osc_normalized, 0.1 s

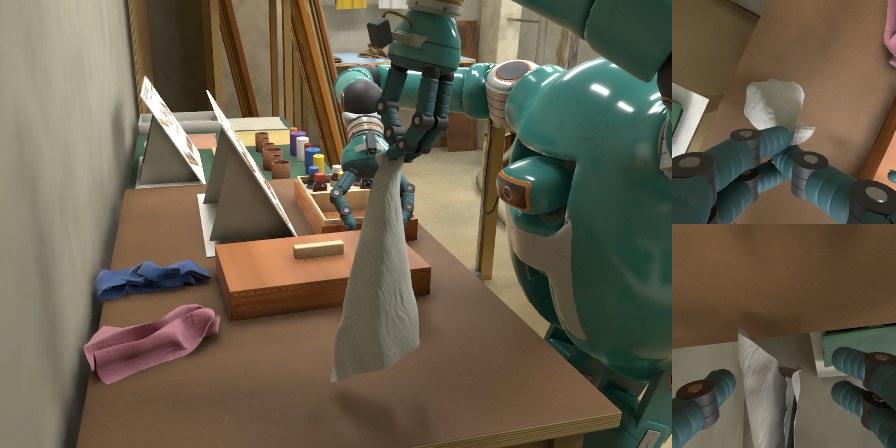R 410 -4 168, 14 75 -65, -98 18 0, 59, tips 0 -39 146, 12 37 147, -12 37 147. L 454 200 331, 21 0 -98, 36 -93 8, 0, tips 0 2 145, 12 -4 146, -12 -5 147. Base. Camera 716 874 502, -25 -90 -34, -96 27 0

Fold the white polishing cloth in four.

[0.000, 0.000, 0.000, 0.000, 0.000, 0.000, 0.07, 0.000, 0.000, 0.000, 0.000, 0.000, 0.000, 0.000, 0.000, 0.000, 0.000, 0.000, 0.000, 0.000, 0.000, 0.000, 1.00, 0.000, 0.000, 0.000, 0.000, 0.000, 0.000, 0.000, 0.000, 0.000, 0.000, 0.000, 0.000]
